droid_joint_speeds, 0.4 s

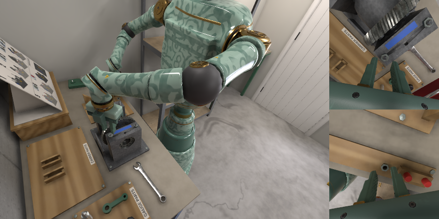R joints 28 60 -62 113 76 -87 -136, 315 -304 859, 0 0 -100, 53 -85 0, 27. L joints 94 18 -109 81 119 -85 123, 499 84 1023, 0 -1 -100, -60 80 0, 27. Torso joints 443. Base. Camera 588 489 1501, -48 -55 -68, -81 57 11

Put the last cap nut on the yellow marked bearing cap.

[-0.02, 0.01, 0.00, -0.03, -0.03, 0.05, -0.04, 0.76, 0.00, 0.00, 0.00, 0.00, 0.00, 0.00, 0.00, 0.75, 0.000, 0.000, 0.000, 0.000]
